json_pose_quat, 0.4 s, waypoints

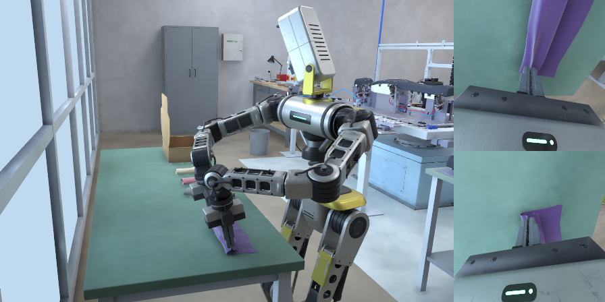R 422 -46 33, -20 4 -98, -96 20 20, 2. L 467 166 32, -19 4 -98, -96 20 20, 2. Base. Camera 968 1109 580, -44 -86 -25, -89 45 2
{"right": {"position": [0.422, -0.046, 0.033], "rotation": [0.064, 0.630, -0.770, -0.078], "gripper": 0.002}, "left": {"position": [0.467, 0.166, 0.032], "rotation": [0.063, 0.629, -0.771, -0.078], "gripper": 0.002}, "base": [0.000, 0.000, 0.000]}

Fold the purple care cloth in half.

{"right": {"position": [0.430, -0.048, 0.020], "rotation": [0.066, 0.629, -0.770, -0.083], "gripper": 0.003}, "left": {"position": [0.475, 0.165, 0.019], "rotation": [0.064, 0.629, -0.771, -0.083], "gripper": 0.003}}
